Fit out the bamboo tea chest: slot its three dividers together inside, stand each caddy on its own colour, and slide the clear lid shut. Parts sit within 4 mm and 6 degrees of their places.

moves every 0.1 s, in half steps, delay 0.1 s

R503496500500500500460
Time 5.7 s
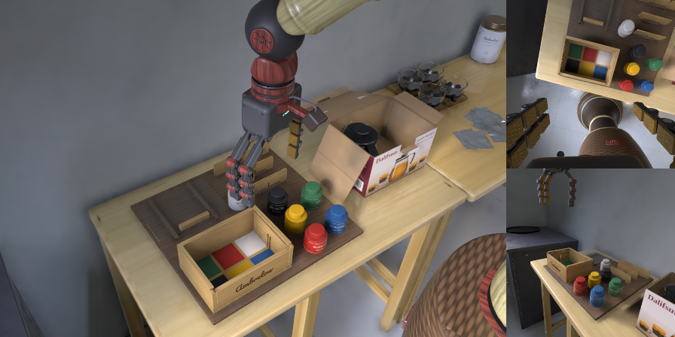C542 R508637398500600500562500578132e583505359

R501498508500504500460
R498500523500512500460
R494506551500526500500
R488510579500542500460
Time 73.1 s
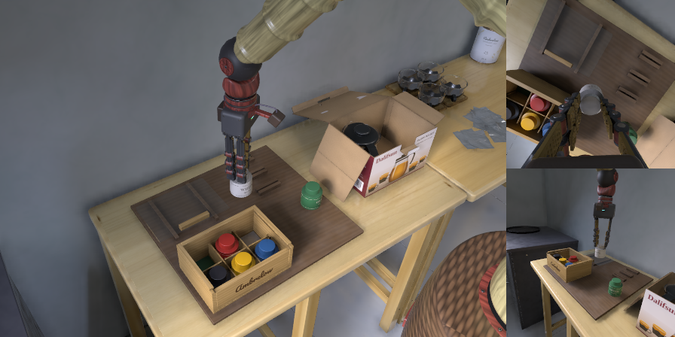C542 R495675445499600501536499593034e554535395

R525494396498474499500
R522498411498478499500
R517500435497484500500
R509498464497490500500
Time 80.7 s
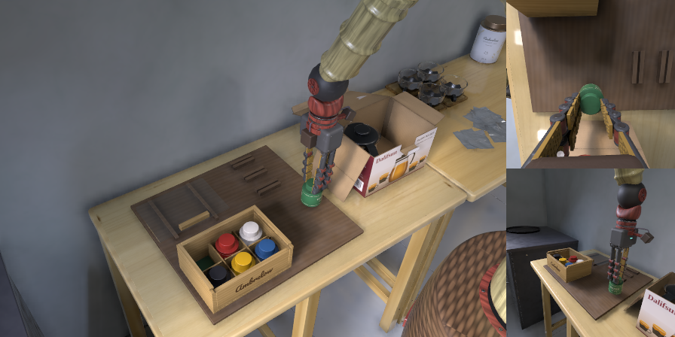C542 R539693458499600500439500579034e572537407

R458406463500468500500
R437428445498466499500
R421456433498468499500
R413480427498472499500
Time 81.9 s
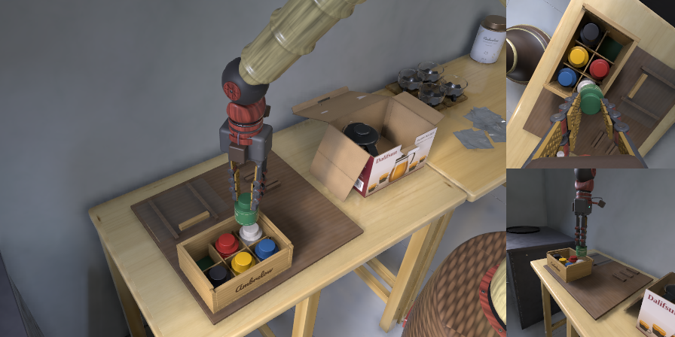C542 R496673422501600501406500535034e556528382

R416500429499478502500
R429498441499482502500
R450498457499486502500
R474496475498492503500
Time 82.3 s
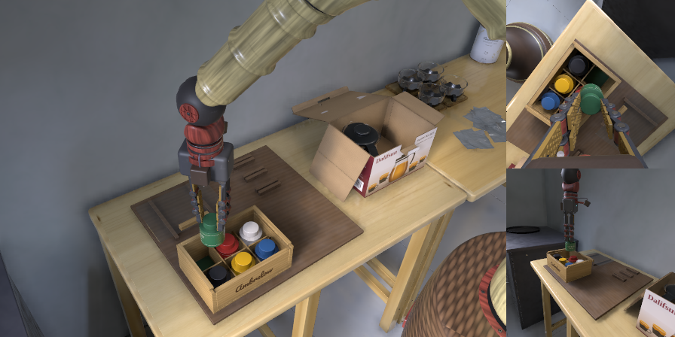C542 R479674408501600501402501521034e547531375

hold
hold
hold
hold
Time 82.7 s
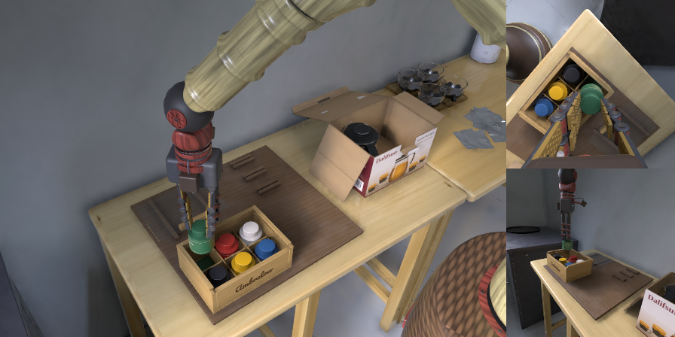C542 R475674405499600500401499517034e545531374

hold
hold
hold
R503496502
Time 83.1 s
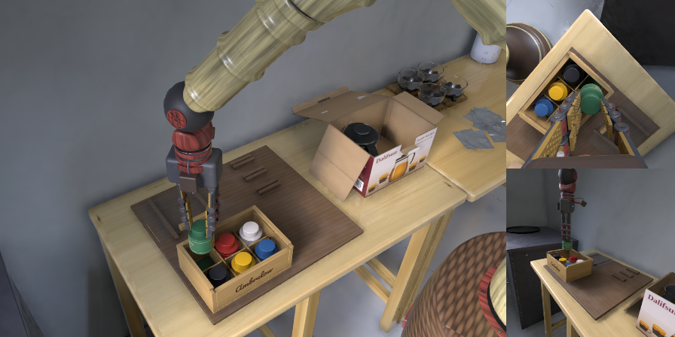C542 R475674405500600500401500517034e545532374

hold
hold
hold
R503508500
R503524500502500501500
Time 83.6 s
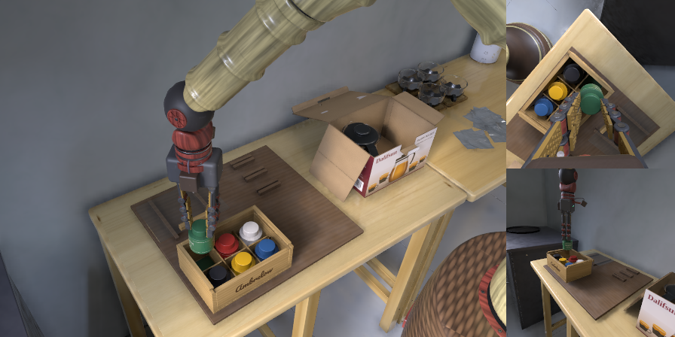C542 R475674405500600500401500517034e545532374

R506548499
R503560500
R504566501
R502556501
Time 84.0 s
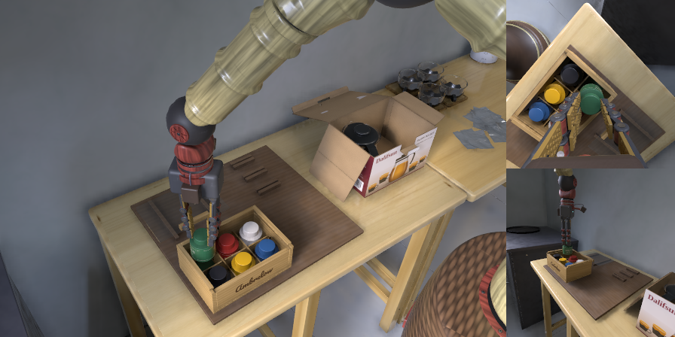C542 R475683405500600500401500517034e541536376

R504544501
R503530500
R503522500
R503518500
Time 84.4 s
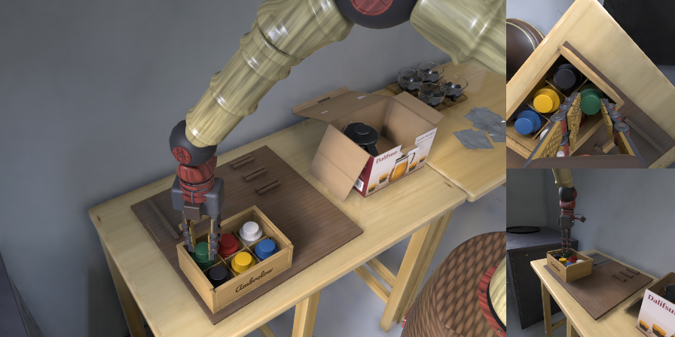C542 R475693405499600500401499517034e537543378

R503510500
hold
R503498500
hold
hold
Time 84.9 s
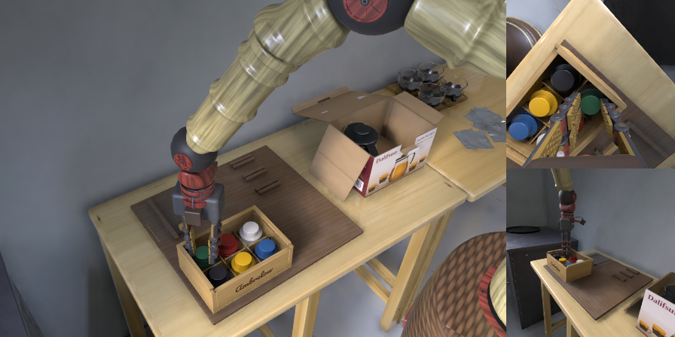C542 R475696405499600501401499517034e536544378

R503498500500500500510
R503498500500500500504
hold
hold
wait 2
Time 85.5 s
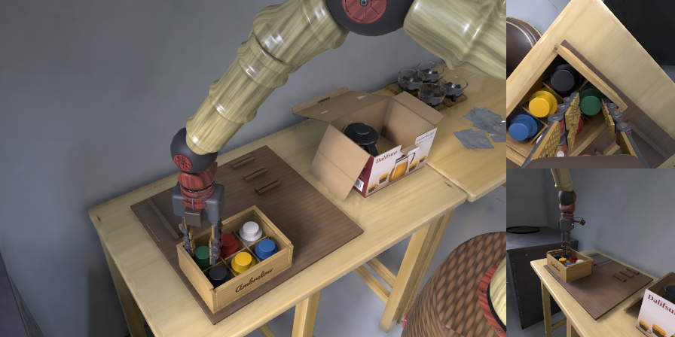C542 R475696405499600501401499517038e536545378

R502486501
R502472501
R502444504500502500500
R501416508500506500500
R496418532500520500500
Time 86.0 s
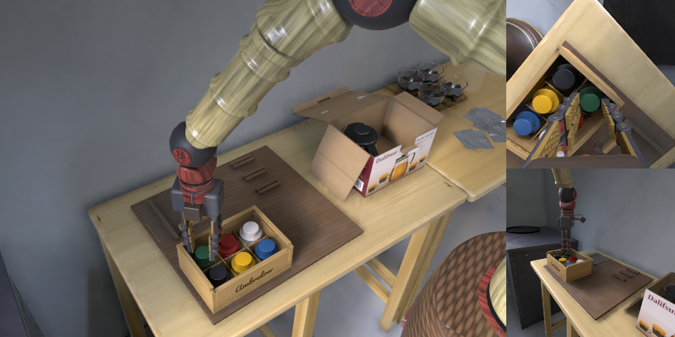C542 R475691405499600501402499518038e538542377

R492454564500544500500
R487496593498562499500
R485516604498568499500
R484526601500566500500
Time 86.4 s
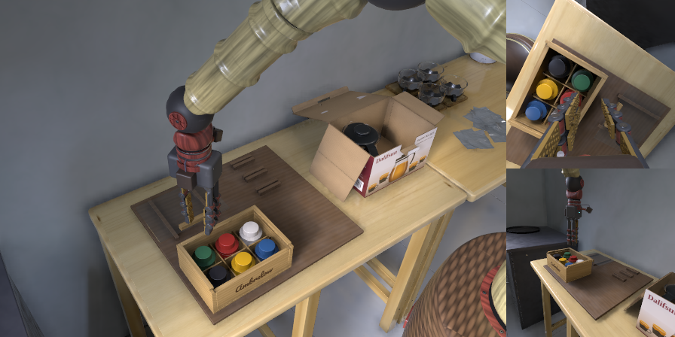C542 R473681416499600501409499542038e541539381

R487536590502562501500
R492538574502552501500
R494532551502536501500
R498518529502520501500
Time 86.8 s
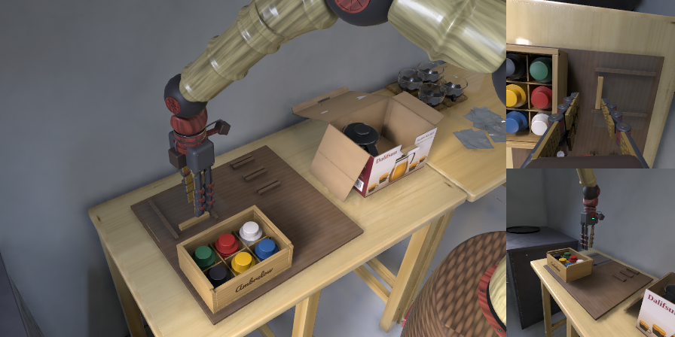C542 R470688434500600500435500576038e537549392

R500506510
hold
hold
R503514500502500501484
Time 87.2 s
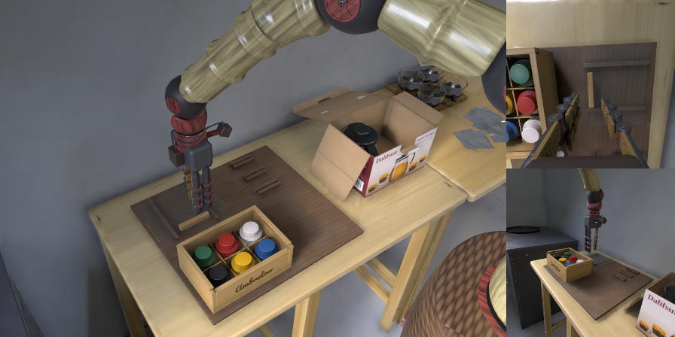C542 R469691438500600500442500582038e536552394

R502534501
R503554500
R502558501
R503550500
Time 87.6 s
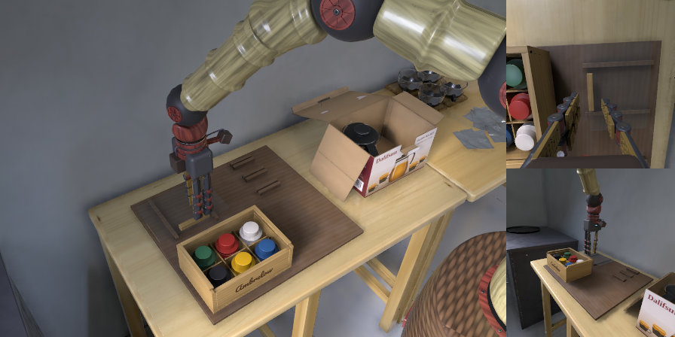C542 R469697438500600501442499582038e534556396

R503536500
R503516500
hold
hold
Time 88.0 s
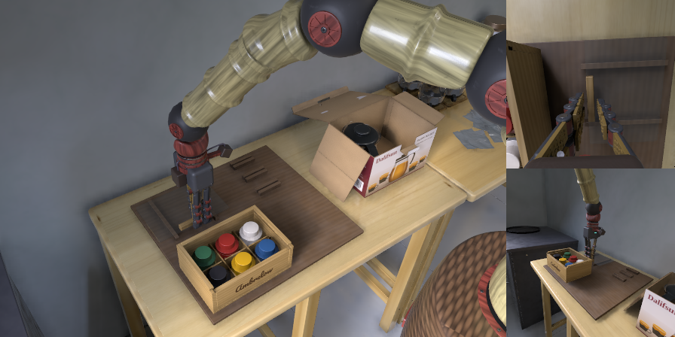C542 R469706438500600501442499582022e532562397

hold
hold
R503496500500500500478
hold
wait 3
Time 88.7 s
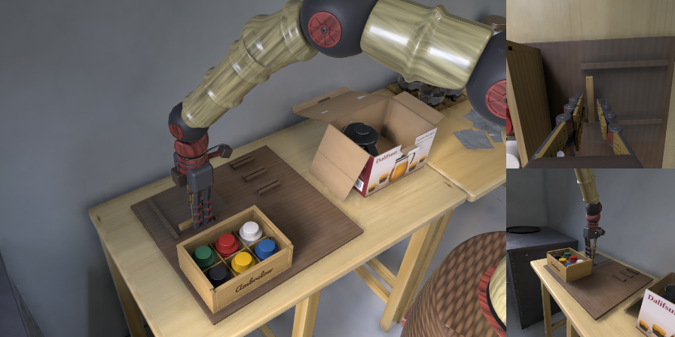C542 R469706438500600501442499582022e532562397

hold
hold
hold
hold
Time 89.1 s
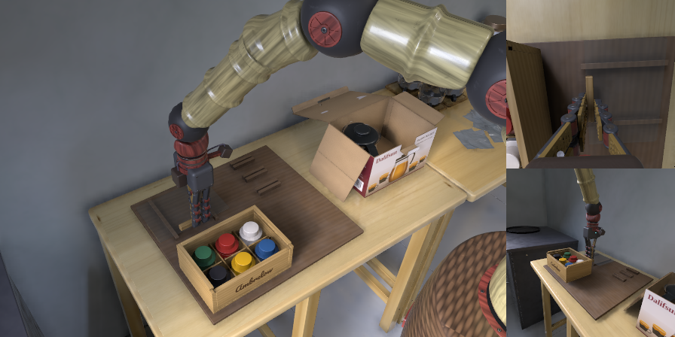C542 R469706438500600501442499582012e532562397

hold
R502488501
R503472500
R505442496499500502500
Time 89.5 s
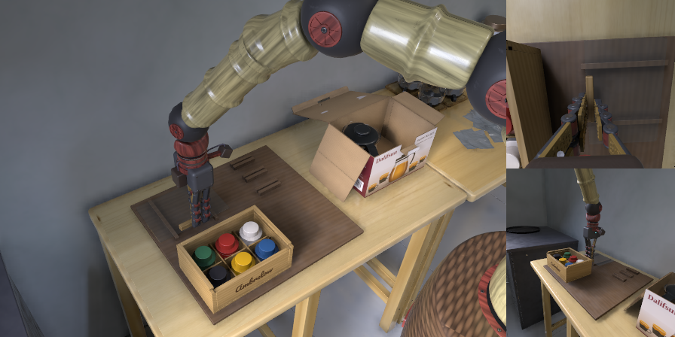C542 R469706438500600501442499581012e532562397

R512412487
R528400469
R547410445498500499500
R562438424
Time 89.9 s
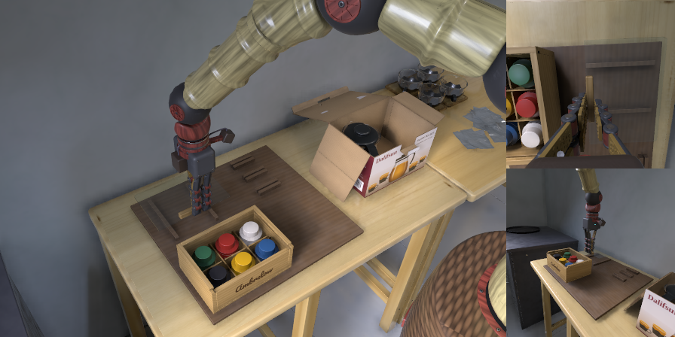C542 R471691436499600501442499582012e537550393

R568466413
R574488408497500498500
R575496407
R577498405497500498500
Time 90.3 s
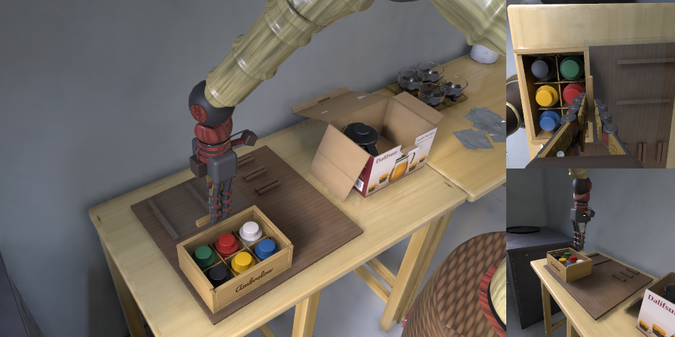C542 R484683419499600500442499582012e546536383

R577498405
R577498405497500498500
R575498407
R577498405497500498500
